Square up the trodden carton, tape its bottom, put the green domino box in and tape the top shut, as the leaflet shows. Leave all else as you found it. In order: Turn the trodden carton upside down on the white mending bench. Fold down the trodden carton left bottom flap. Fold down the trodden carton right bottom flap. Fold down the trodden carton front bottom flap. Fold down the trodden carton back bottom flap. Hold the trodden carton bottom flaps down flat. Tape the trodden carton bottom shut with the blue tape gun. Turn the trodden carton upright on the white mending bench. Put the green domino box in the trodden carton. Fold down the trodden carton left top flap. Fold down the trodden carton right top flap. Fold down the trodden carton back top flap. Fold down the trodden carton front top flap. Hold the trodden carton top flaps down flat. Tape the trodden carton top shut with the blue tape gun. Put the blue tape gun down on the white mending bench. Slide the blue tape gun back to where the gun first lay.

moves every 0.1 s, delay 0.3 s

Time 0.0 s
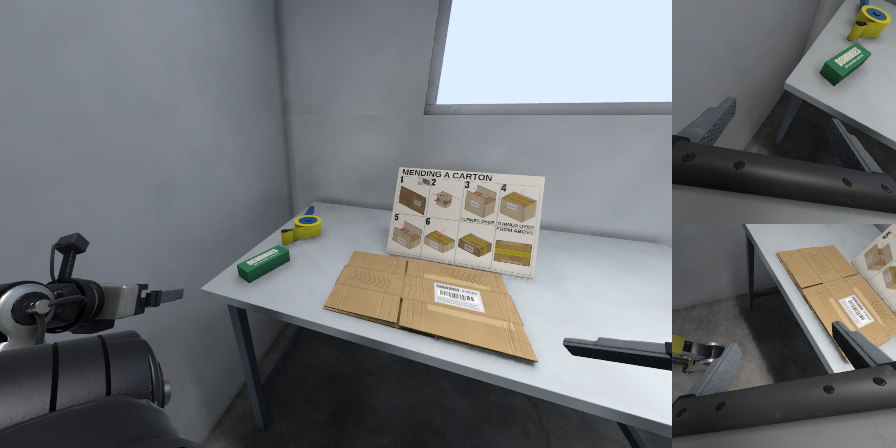C525 R560567286457561567557461572110e594592208 L410580341495558582600503504110e428603252 E543525

hold
R500498500 L500498500
R500491500e500491500 L500491500e500491500
R500483500e500483499 L500483500e501482499
R500476500e500477501 L500476500e499477500
R500473500e502475504 L500473500e496476503
R500474500e502476503 L500474500e497477502
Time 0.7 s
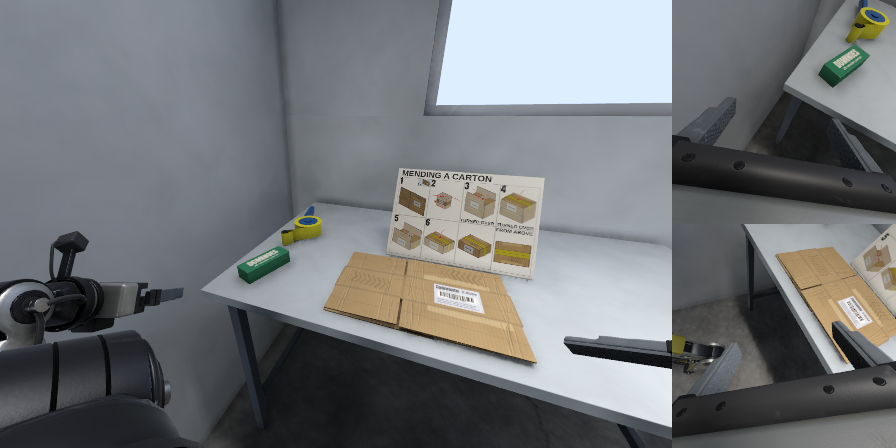C525 R560566286457561567557461572110e594593209 L410580341495558582600503504110e428604252 E543525

R500478500e500478500 L500478500e499478500
R500480500e500479499 L500480500e501479499
R500479500e500479499 L500479500e501479500
R500482500e498481497 L500482500e503480498
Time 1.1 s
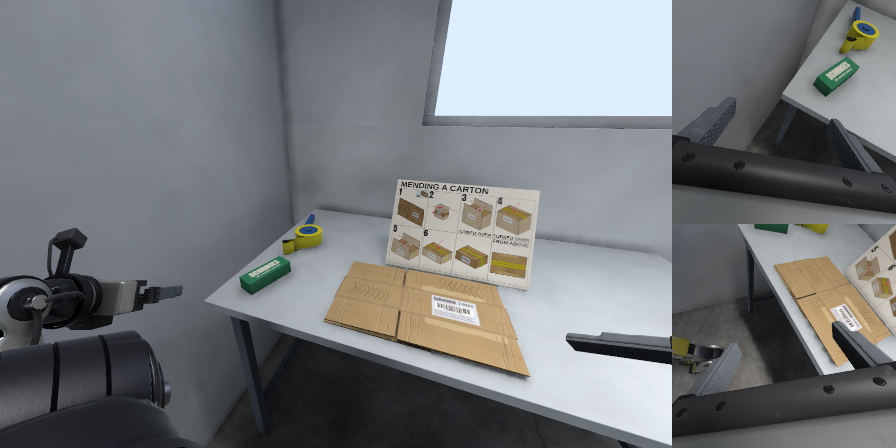C525 R560565286457561566557461573110e595591210 L410578341495558582600503504110e427603253 E543525

R500489500e497487496 L500489500e506485497
R500497500
hold
hold
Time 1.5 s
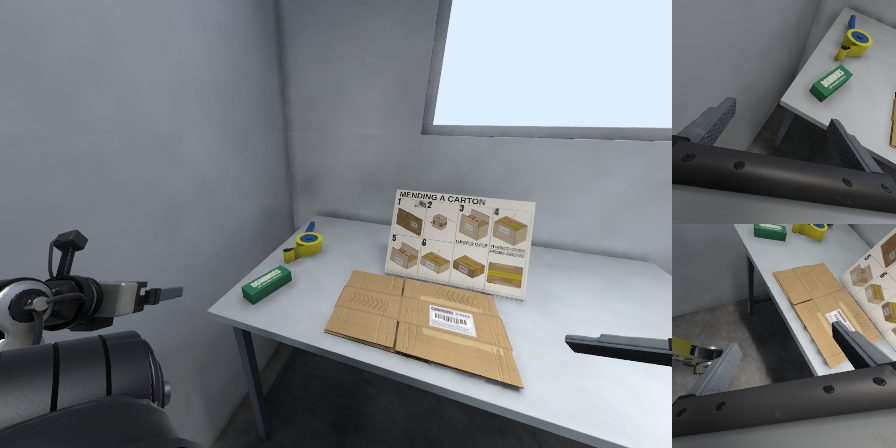C525 R560566286457561567557461572110e594592209 L410579341495558582600503503110e427604253 E543525

hold
hold
L515490515495499499460
L532482529490498498460
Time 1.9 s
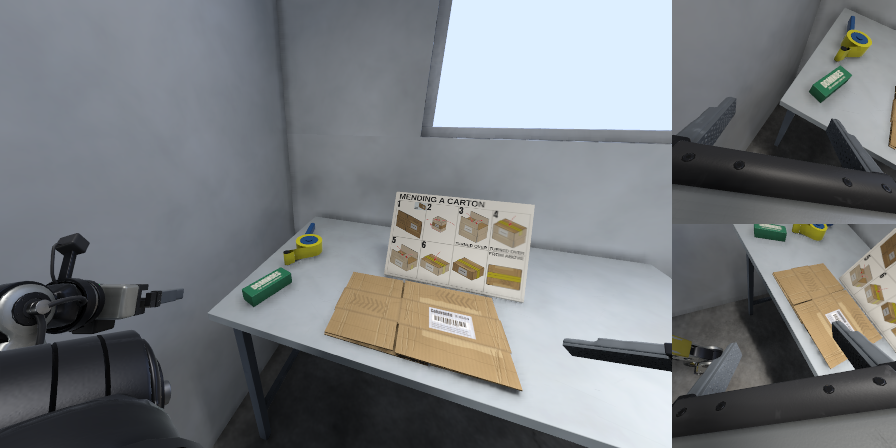C525 R560567286457561566557461573110e594592208 L410580341495558582600503504110e428603252 E543525

L544485534490497499460e457472551
L549494531491498499460e458464540
L553501527493499499460e465462539
L554506526494499498469e475461544
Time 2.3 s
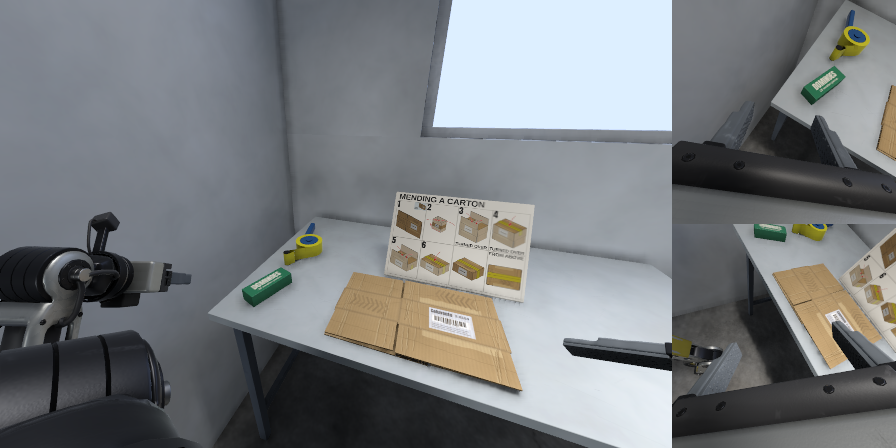C525 R560567286457561567557461572110e594592208 L421575351494566575600502506061e416597267 E543525

L555509525494499498500
L555510524495499499500
L556511523495499499500
L555512522496500498500
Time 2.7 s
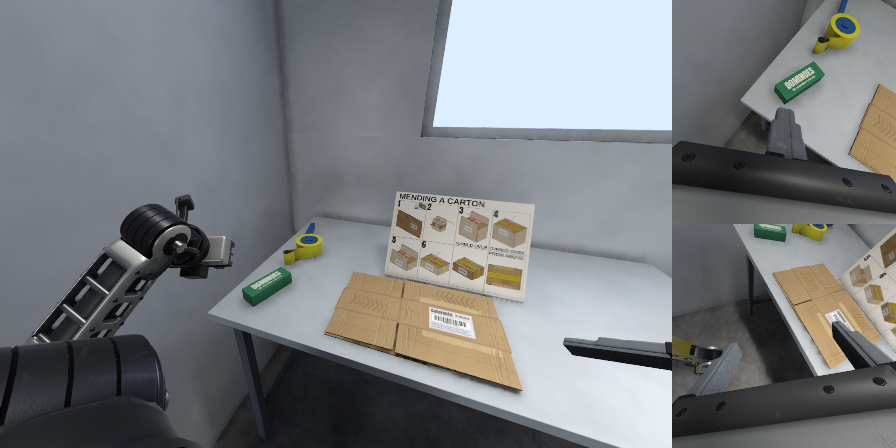C525 R560567286457561567557461572110e594592209 L443577362494573568600501508000e405581286 E543525

L546510518497500498500
L536508513497500499500e507461534
L533507511e508454531
L526507510498500498500e508455524
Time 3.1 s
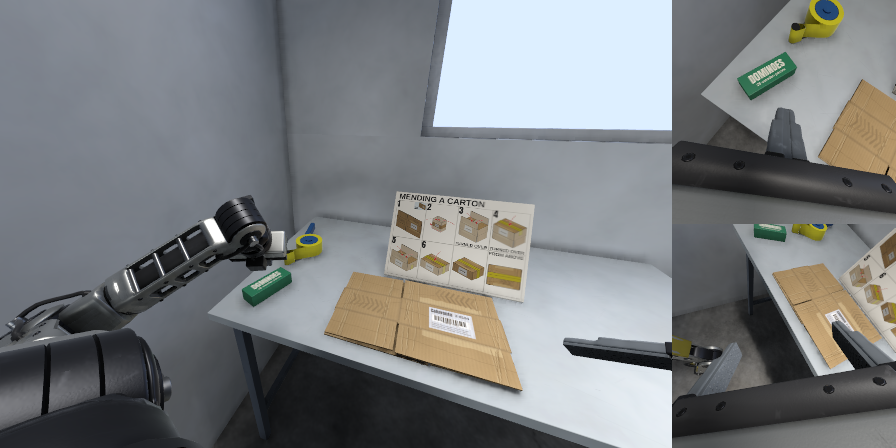C525 R560567286457561567557461572110e594592208 L465582371493577563600501510000e408566308 E543525

L513504506e503471511
Le501493502
L502500500
hold
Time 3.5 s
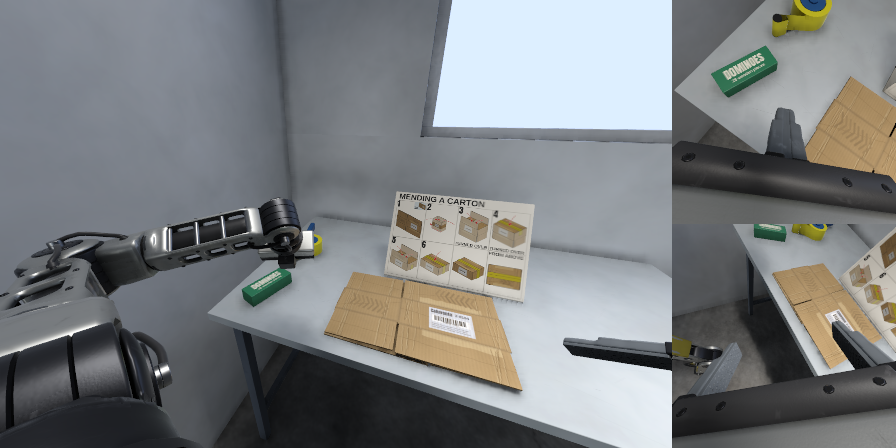C525 R560567286457561567557461572110e594592208 L474584375493579561599501511000e411549317 E543525

hold
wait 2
B500500506
B500500517
B500500532
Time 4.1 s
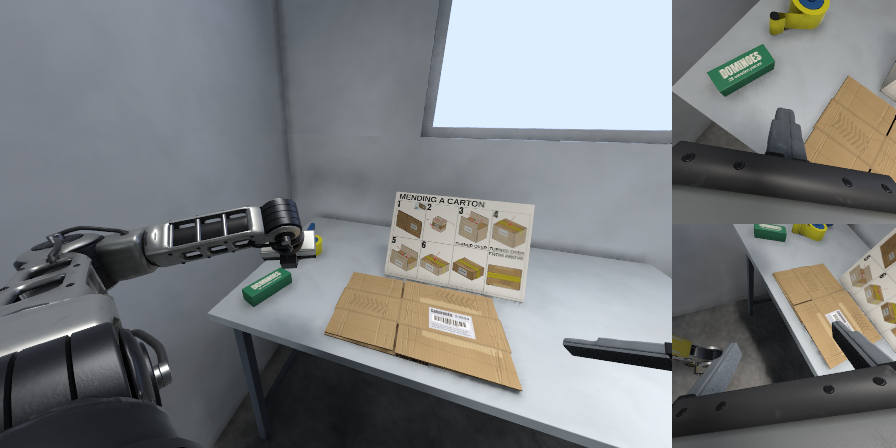C525 R560567286457561567557461572110e594592208 L475585375494579561599500510000e411549317 E543525

L499500500 B500500545
R499500501 L498500500 B500500557
B500500566
B500500572
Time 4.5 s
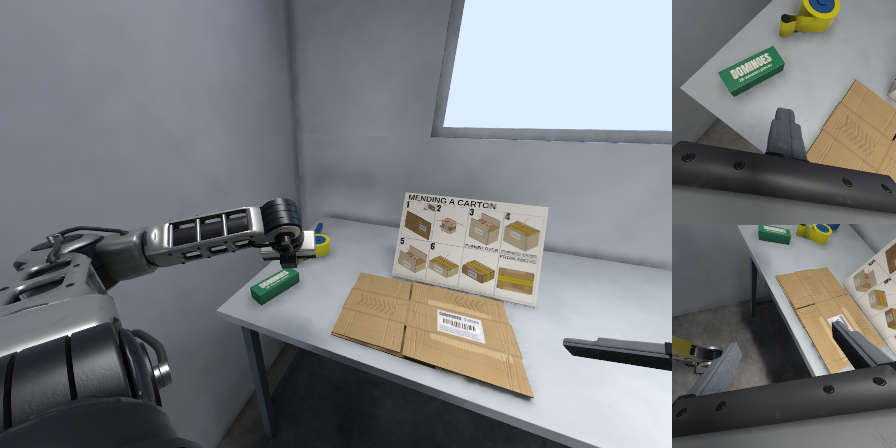C525 R560567286457561567557461573110e594592210 L475585375494579561600500510000e409549316 E543525

B500500575
L499500499 B500500575
B500500572
B500500566
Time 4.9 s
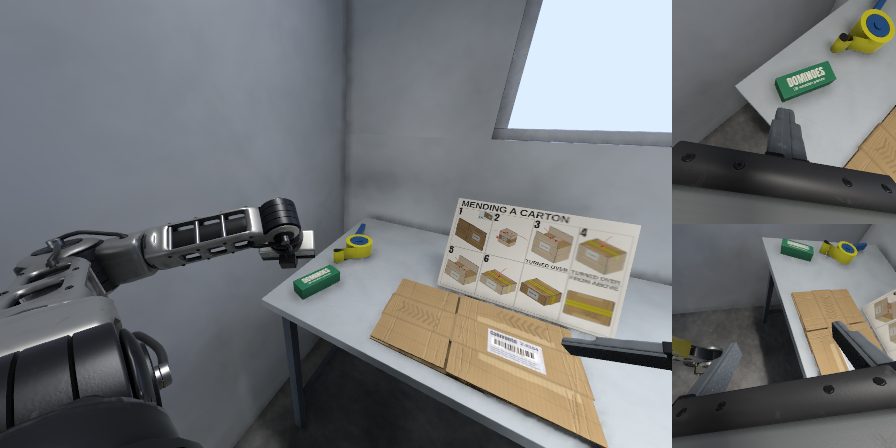C525 R560567287457561566557461573110e594592211 L475585375494579561600500510000e408551314 E543525

B500500557
L501500500 B500500546
B500500533
B500500518
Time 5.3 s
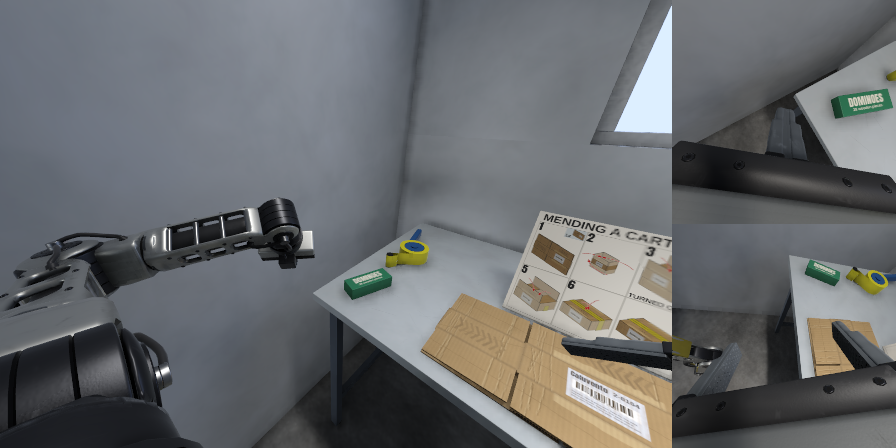C525 R560567287457561566557461573110e594592209 L474585375494579561600499510000e411551317 E543525

R501500499 L501500500 B502500506
L502499500500500501500 B510500499
L501500501 B523500497
L501501502 B536500497
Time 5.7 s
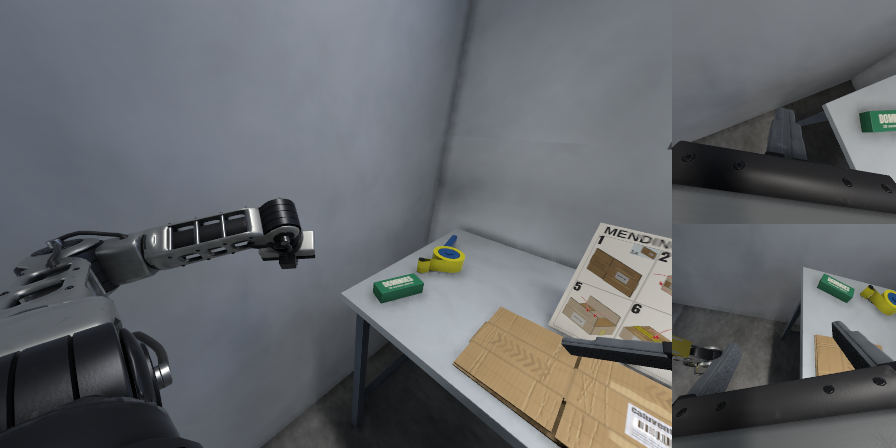C525 R560567286457561566557461573110e594592209 L475585375494579561600500510000e411550317 E543525

B547500497
B555500497
B561500496
B565500496
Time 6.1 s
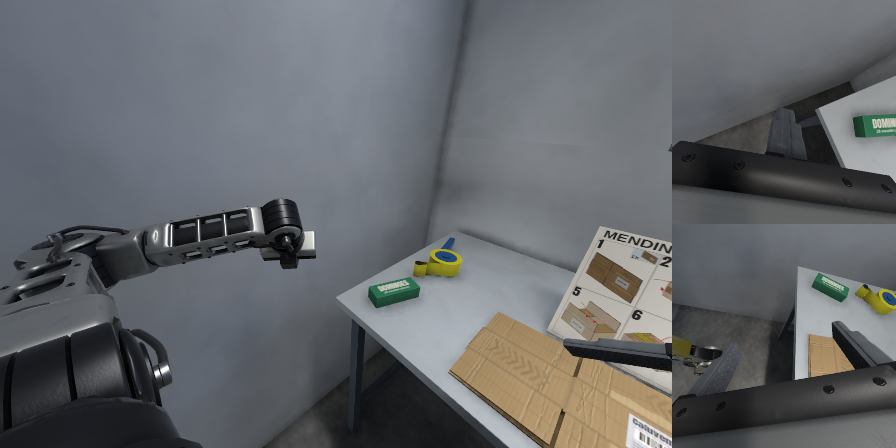C525 R560567286457561567557461572110e596592210 L475585375494579561600500510000e413549320 E543525

B565500496
B563499496
B558499496
B550500496
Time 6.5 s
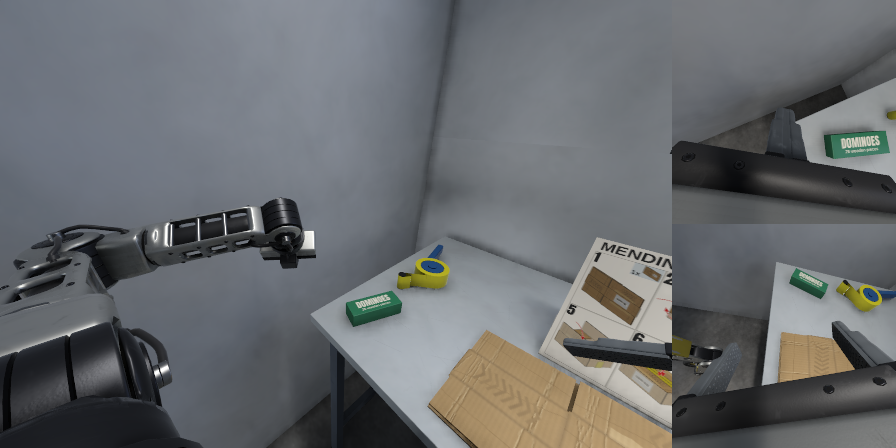C525 R560567286457561567557461572110e596592211 L475585375494579561600500510000e413548320 E543525

B541500497
B530500498
B517500499
B505500498
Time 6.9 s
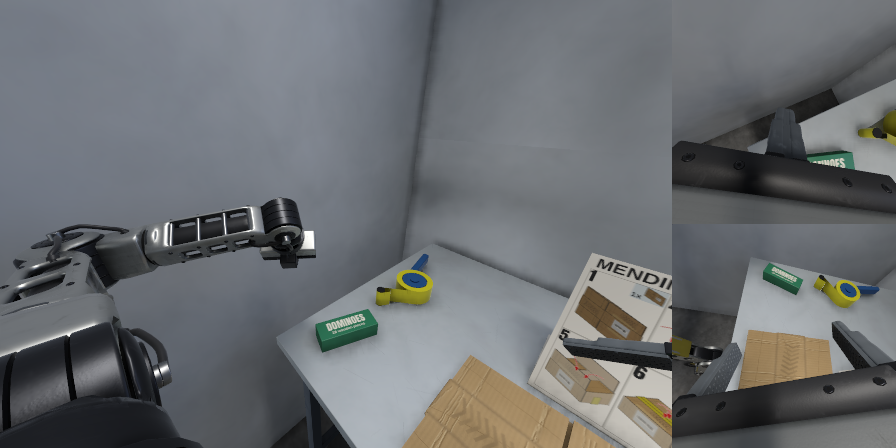C525 R560567286457561566557461573110e593592208 L475585375494579561600501510000e410548317 E543525

B500500490
B499500478
L502500500 B500500464
B500500453
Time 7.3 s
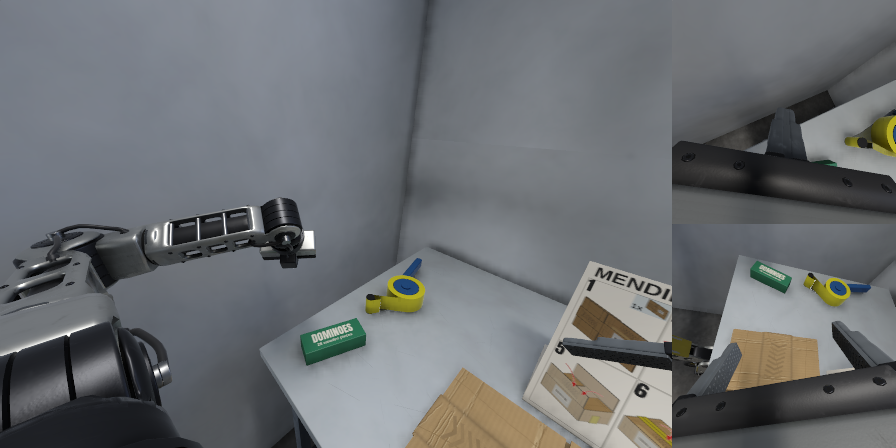C525 R560567286457561566557461573110e594592208 L475585375494579561600500510000e411548318 E543525

R501500499 B501500442
R501500499 L501501500 B501500434
B501500428
B500500424
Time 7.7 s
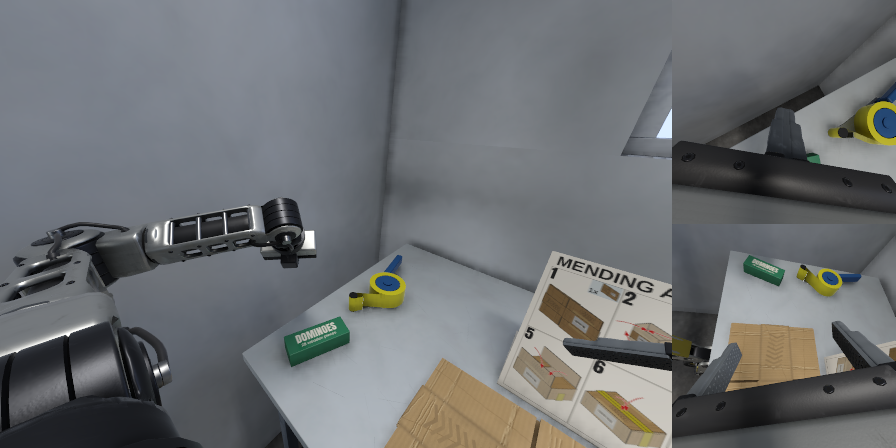C525 R560567286457561567557461572110e594592206 L475584375494579561600500510000e413548320 E543525

B500500422
B500500423
B500500427
B500500433
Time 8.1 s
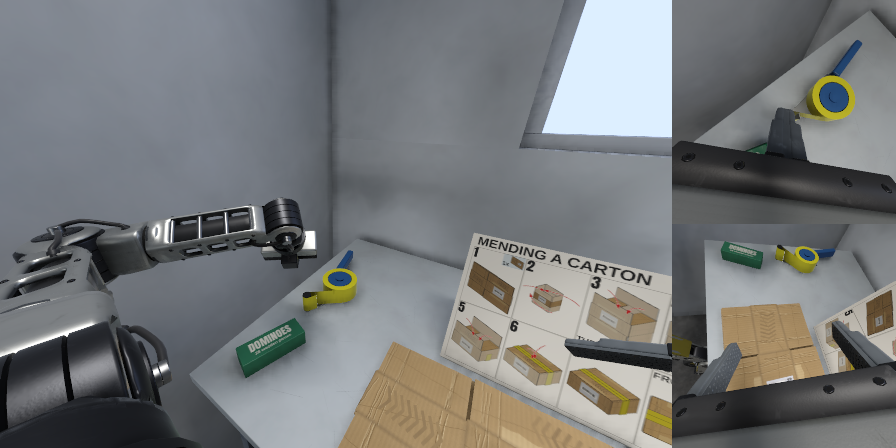C525 R560567286457561567557461572110e594592205 L475585375494579561600500510000e414546321 E543525

B500500440
B500500450
B500500461
R499500500 L499500500 B500500474
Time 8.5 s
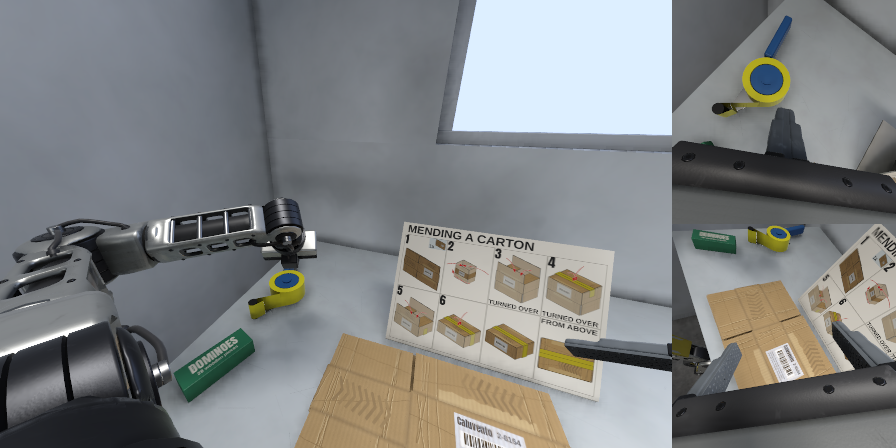C525 R560567286457561567557461572110e594592206 L475585375493579561600501510000e413546320 E543525

B500500487
R499500501 L499500500
L499500500
hold
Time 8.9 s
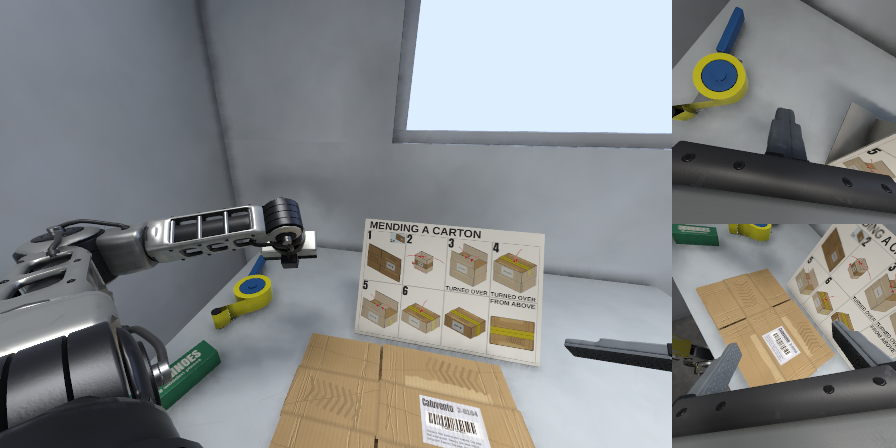C525 R560567286457561567557461572110e594592208 L475584375494579561600501510000e411547318 E543525

hold
L494516516501498500500
L486531532503495500500
L476533540503495500500e500498500
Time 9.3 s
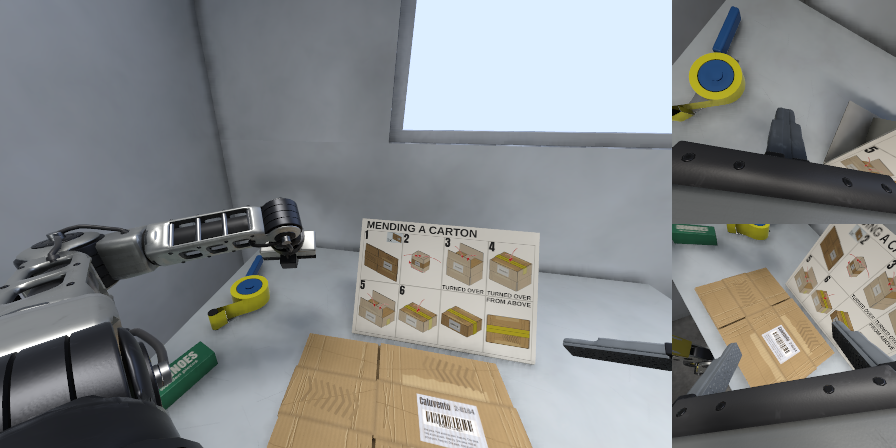C525 R560567286457561567557461573110e594592208 L475585375494579561600500510000e411549318 E543525

L469526540503496500500
L463521540503497501500
L461519540502497500500
L459516540502498500500
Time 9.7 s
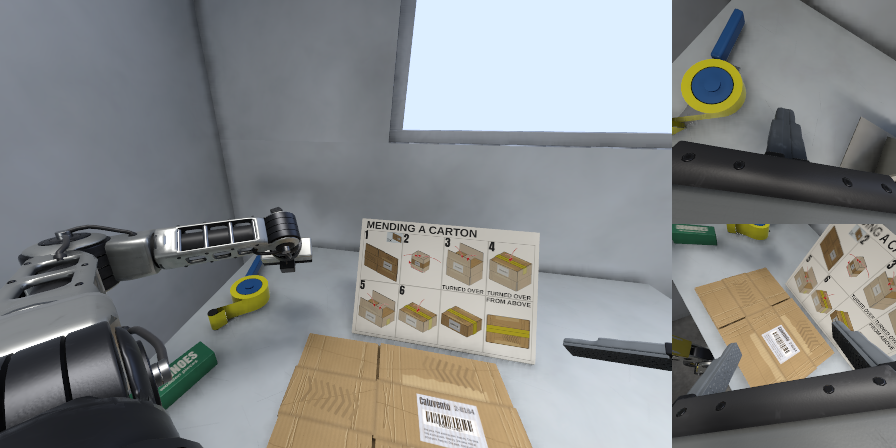C525 R560567286457561567557461572110e594592208 L468595388490577563599500515000e411549317 E543525

L458515539502498500500
L458514539502498500500
L457513539501498500500
L456512538501498500500
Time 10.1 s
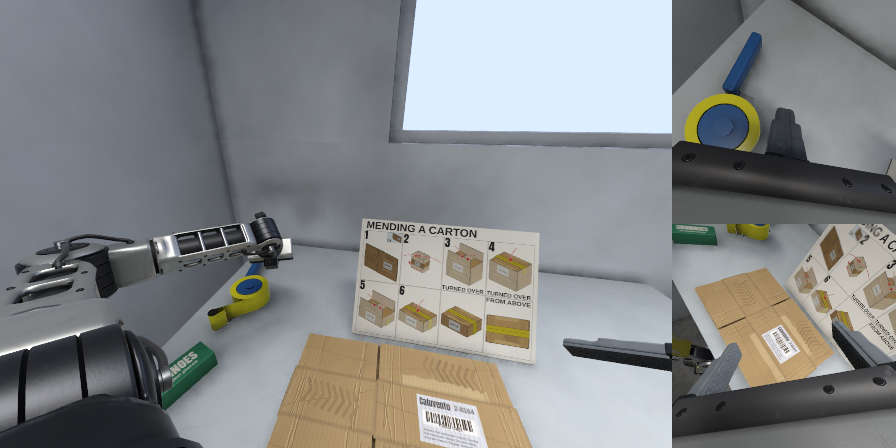C525 R560567286457561567557461572110e594592208 L451603405487575565598500519000e410553316 E543525

L457511538502498500500
L458511536
L461510533502499501500
L474507523501499501500
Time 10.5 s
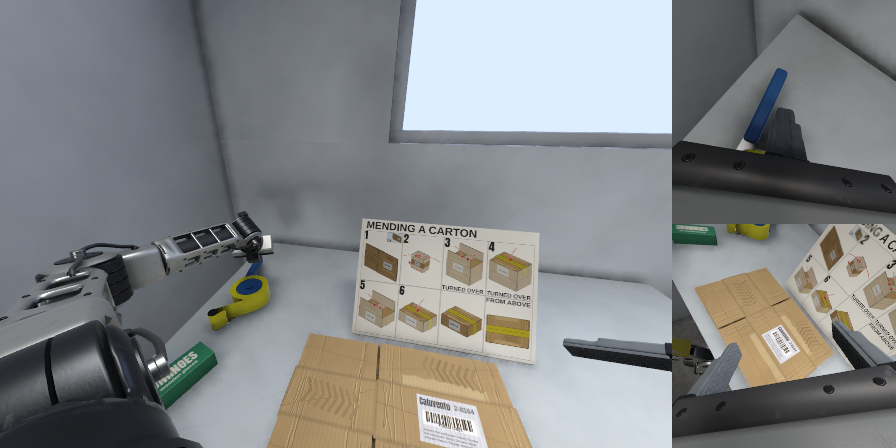C525 R560567286457561567557461572110e594592208 L432609421485574565598500522000e416560319 E543525

L489503510
hold
hold
L502516500
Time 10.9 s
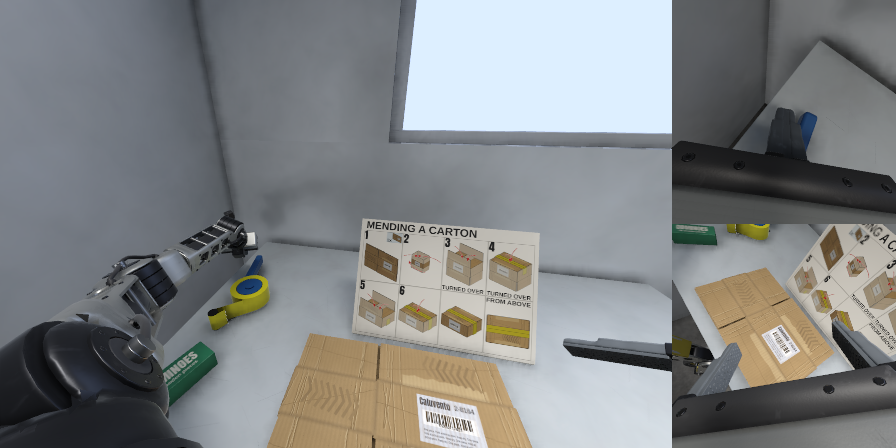C525 R560567286457561567557461572110e594592208 L419612432484574566597500524000e425564324 E543525

L505530500
L510529500
L514515500
L526506501498501499500
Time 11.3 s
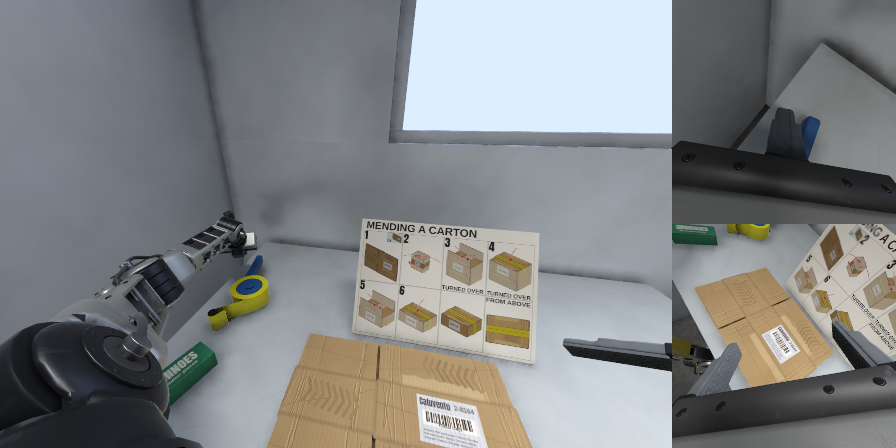C525 R560567286457561567557461572110e594592208 L419617432484573566597500524000e428567325 E543525

L539502502495502499500
L546502500494502499500
L547501496494502499500
L546501491494502499500
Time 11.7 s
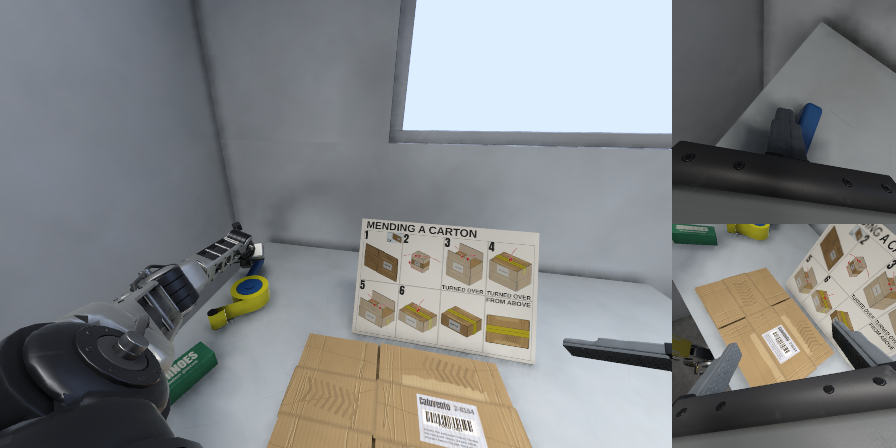C525 R560567286457561567557461572110e594592208 L428623433485575565597500523000e434569327 E543525

L546500487494502499500
L544500481494502499500
L542501476494502498500
L538501471494502498500
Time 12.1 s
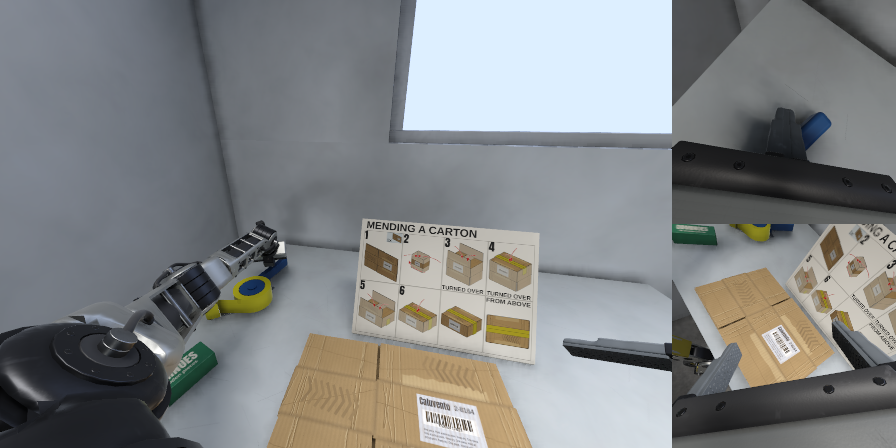C525 R560567286457561567557461572110e594592208 L448623430488580558598501520000e439570328 E543525

L536501468494502499500e495509493
L532501464495502499500e492509492
L528501460496502499500e488508490
L522501458497501500500
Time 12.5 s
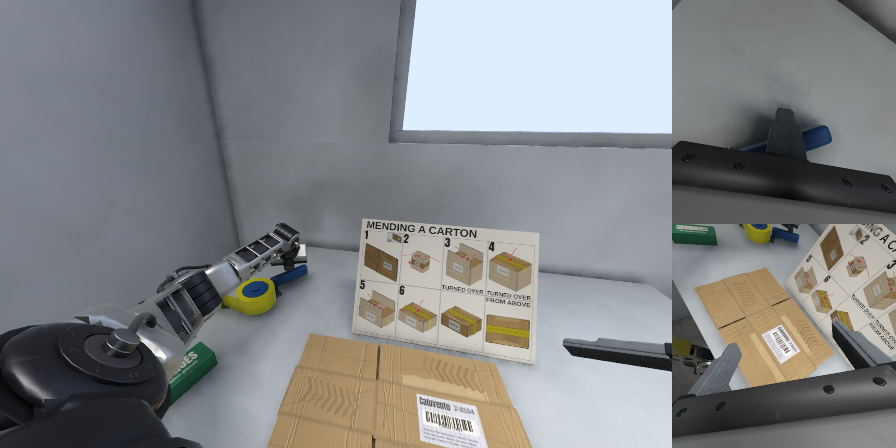C525 R560567286457561566557461573110e594592208 L465623420491585552599500517000e438573326 E543525

L518501457498501500500
L514501456498501499500
L509500456498501499500
L504500455498501500500
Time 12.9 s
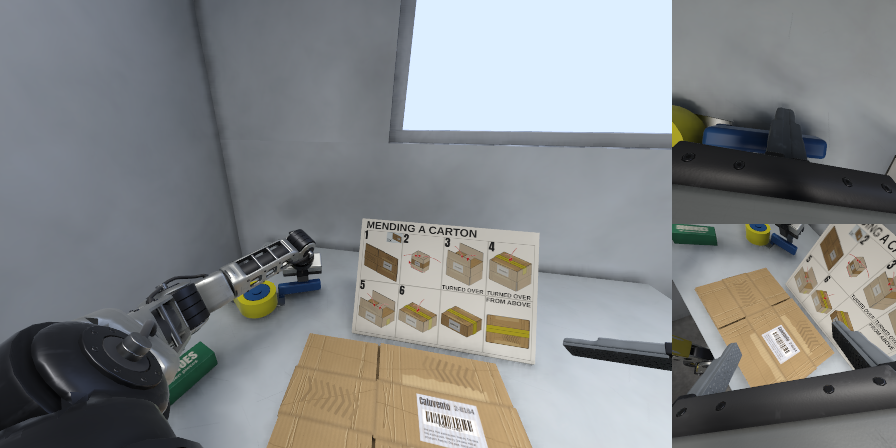C525 R560567286457561567557461573110e594592208 L477623403492588548599500515000e432576322 E543525

L500501455498501500500
L495501455
L490501455498501500500
L484501456498501500500
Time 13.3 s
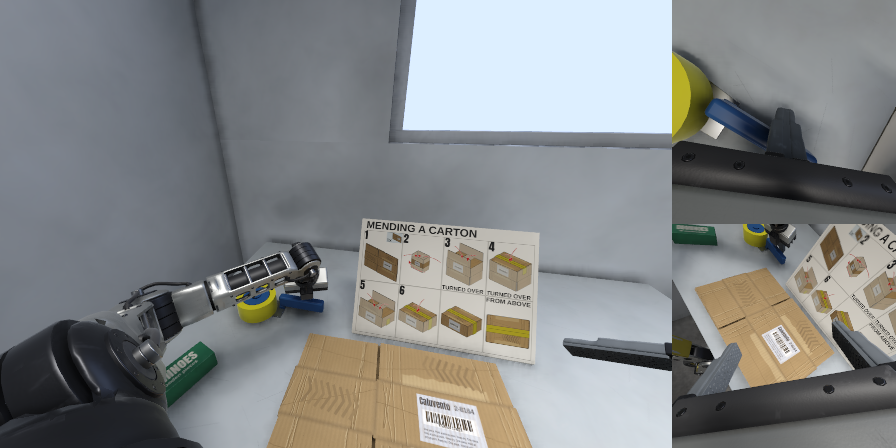C525 R560567286457561566557461573110e594592208 L480623383494589546599500513000e423574317 E543525

L483497461e472461494
L493480480498500500500e486459506
L504465499
L506471507
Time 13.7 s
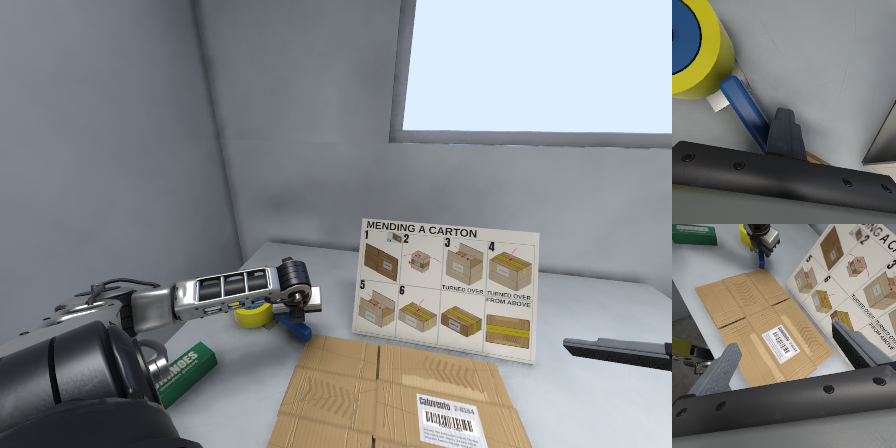C525 R560567286457561566557461573110e594592208 L475623364495589545599500512000e411563313 E543525

hold
hold
hold
R500506499501499497460 L520500493500506500540e510523501
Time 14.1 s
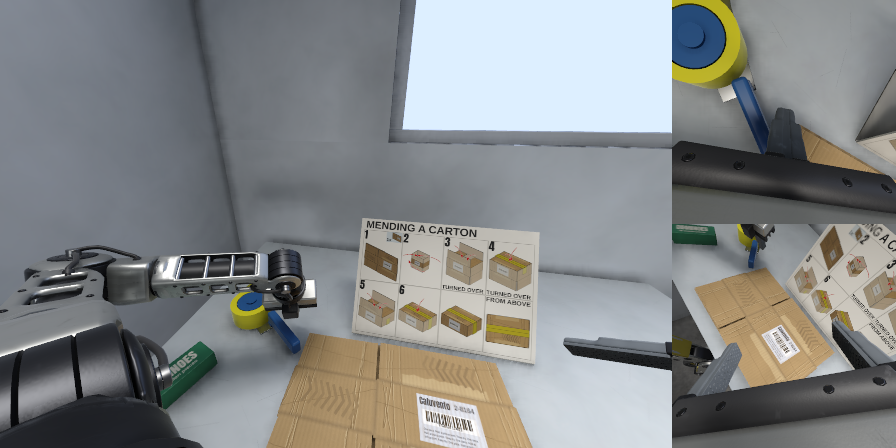C525 R560567286457561567557461573110e594592209 L476612362495590543599500512000e411555316 E543525

R499512498502498495460 L540500484500513500540e522541503
R500516497502497493460 L553498479501516500540
R500517497503497492460 L556498478500517500540
R499518497503496492500 L558498477500519500500
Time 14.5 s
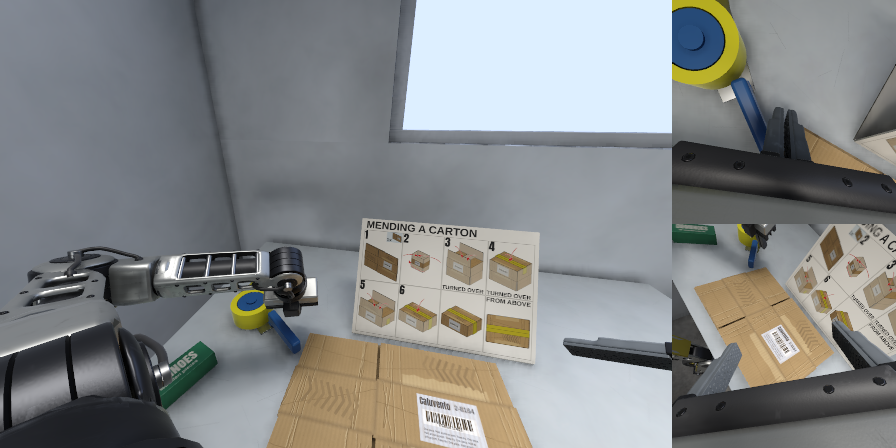C525 R560569286458562567555459573083e593593206 L481613361497590543600500506034e415564316 E543525

R500518497503496492500 L558499476500520500500
R500518497503497492500 L558499475500521500500
R499517497503497492500 L558499475500521500500e544515508
R500517497502497492500 L558498475500522500500e544510508
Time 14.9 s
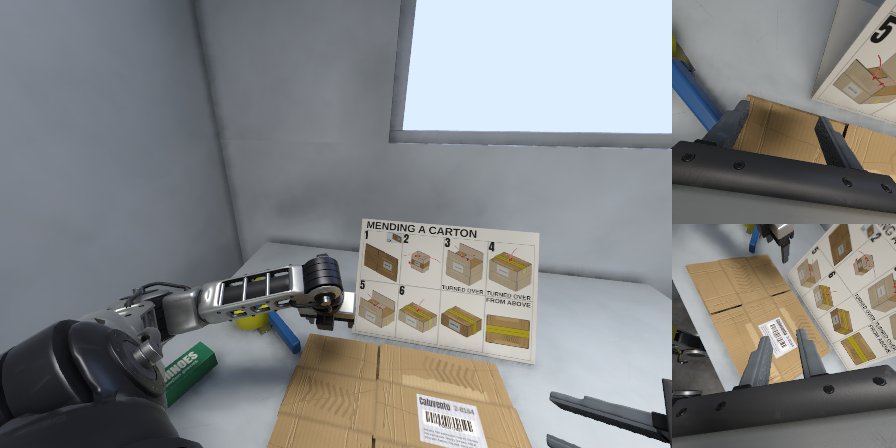C525 R560576285461563567546450573030e592595200 L505612351508590543598501480080e433579320 E543525

R500518497502497492500 L557498475500523499500
R500518497503497492500 L555498476499525499500
R499517497503496492500 L553498477499525500500
R499517497503496493500 L550498478500525500500
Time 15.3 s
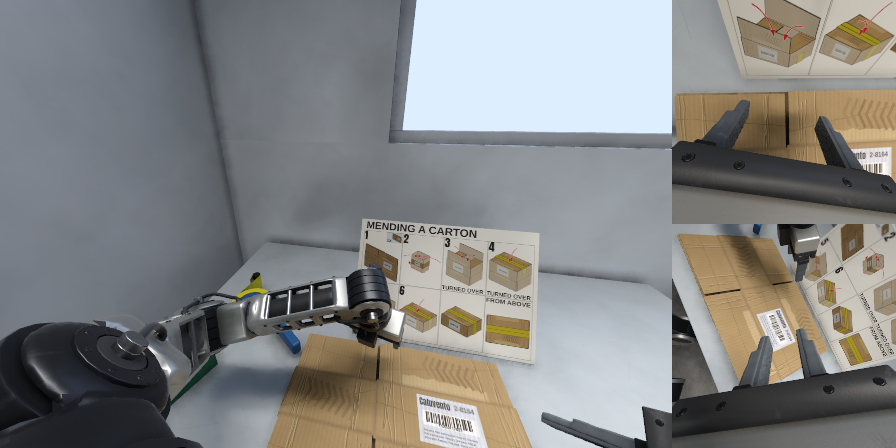C525 R560583284466565568536442573030e591597194 L530611341521590538587501450080e452584323 E543525

R500517497503497493500 L546499478500525500500
R499517497503497492500 L541498480500525499500
R499517497503497492500 L538498482499525499500
R500517497502497492500 L533498483499525500500
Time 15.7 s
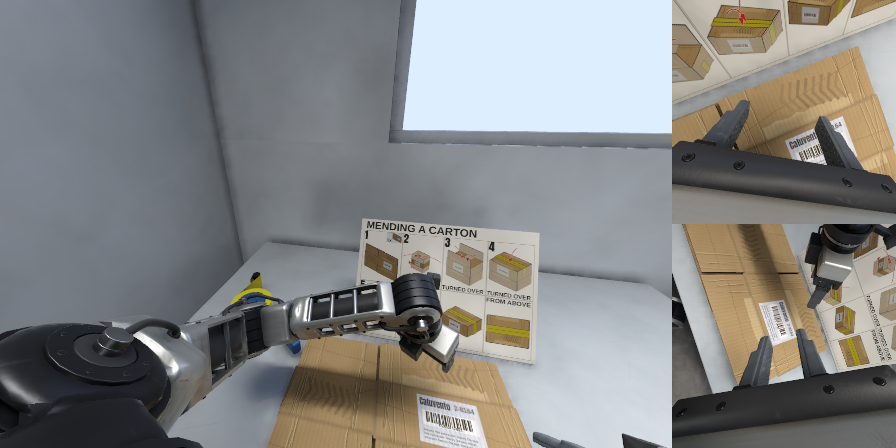C525 R559591282470565569526435572030e589598187 L552611331533590528563501422080e468584324 E543525

R500517497502497492500 L530498484500525500500
R500517498503497492500 L526498486500525500500
R499518497503496492500 L522498488499524500500
R499517497503496492500 L517498490499524500500
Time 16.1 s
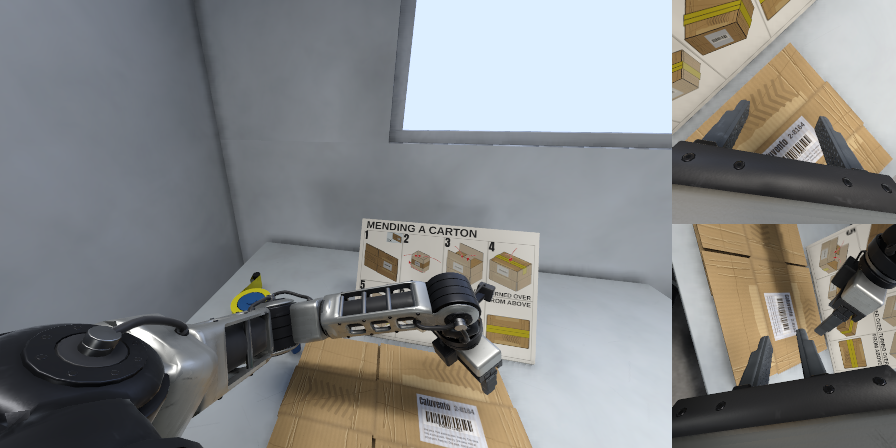C525 R559598281474566571514430570030e587599181 L568610323540591513530501405080e478582324 E543525

R499517497503497492500 L513498491500525499500
R500517497503497492500 L510498493500525499500
R500518497502497492500 L506498494500525500500
R500517497502497492500 L503497495500525500500
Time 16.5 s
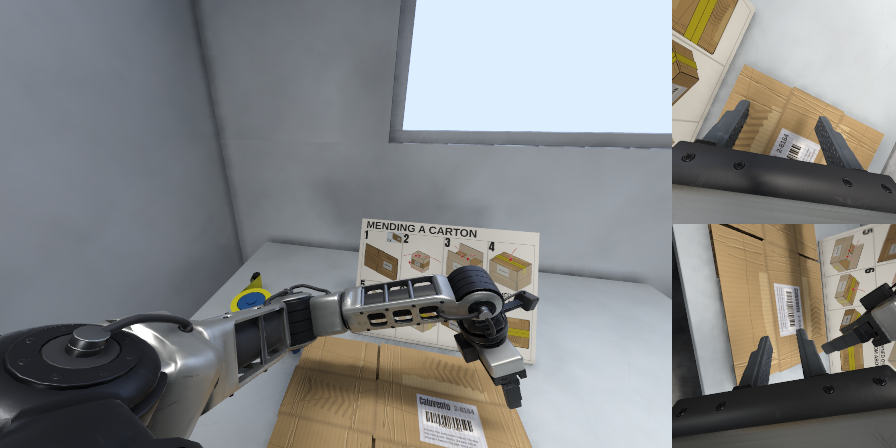C525 R559606280478565572502426567030e585599175 L576609318542591498494500400080e484578325 E543525

R499516497503497492500 L499498496500525500500
R499513498502497495500 L498499498500519500500
R500506499501499498500
R500501500
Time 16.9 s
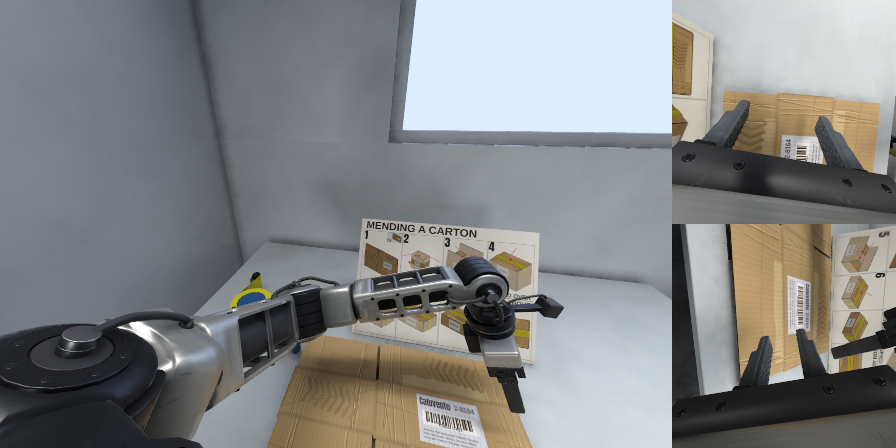C525 R559613279483565574490424564030e584599170 L579608316539591483458500409080e488575325 E543525

R500499500500500500500
R500500500
L500500500
B497500505
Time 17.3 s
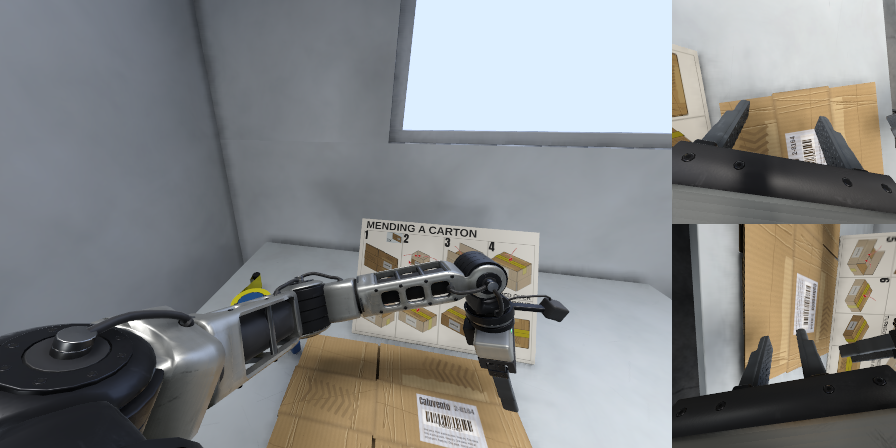C525 R559615278484564575486423563030e583599169 L578608316536591478447500415080e488574326 E543525

B491500518
R499499500 B482499536
R498499500 B473499551
L498499500e500503498 B467498562
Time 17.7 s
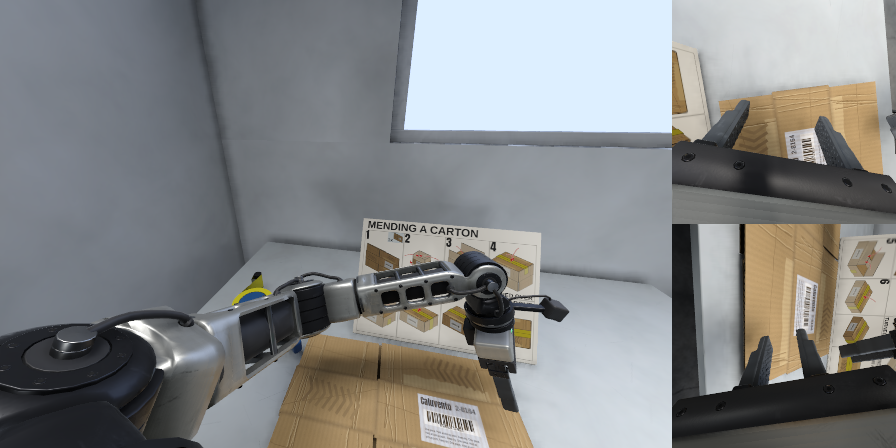C525 R558615278483564575486423563030e583599169 L578608316536591478448500415080e488574325 E543525

R499500500 B465498567
L500500500 B466498566
B470498559
B475499548
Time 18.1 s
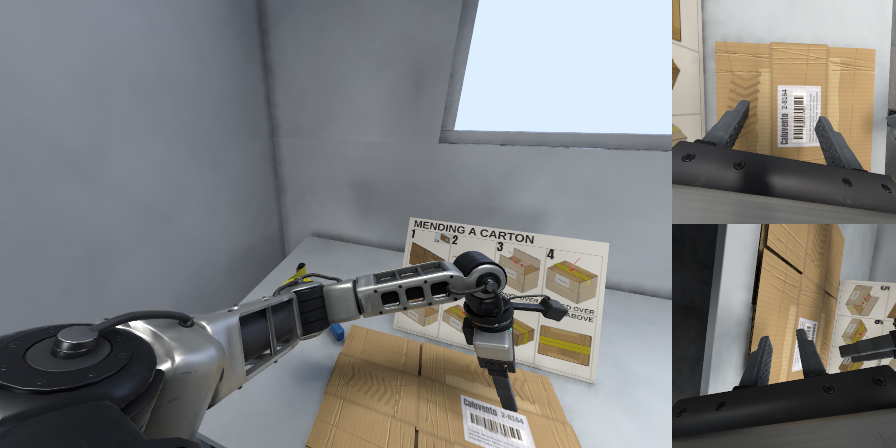C525 R558615279484564575486423563030e583599170 L578608316536591478448500415080e488575325 E543525

B483499533
B493500515
R502500500 L502501500
hold
